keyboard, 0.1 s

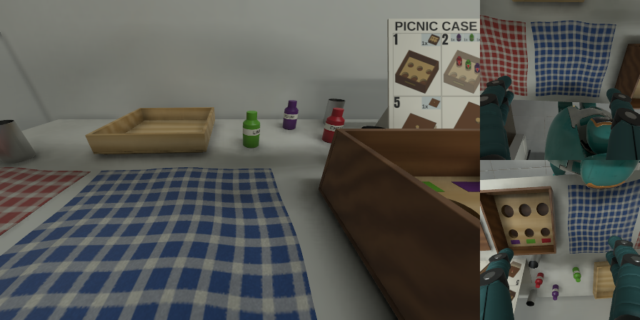R 107 -150 91, 0 100 0, -100 0 0, 126, tips 0 -75 146, 12 74 147, -12 74 147. L -151 -117 147, 0 100 0, 100 0 0, 126, tips 0 75 145, 12 -74 147, -12 -74 147. Base. Head 0 30. Camera 986, 0 49 87, 100 0 0

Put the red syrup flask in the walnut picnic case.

-
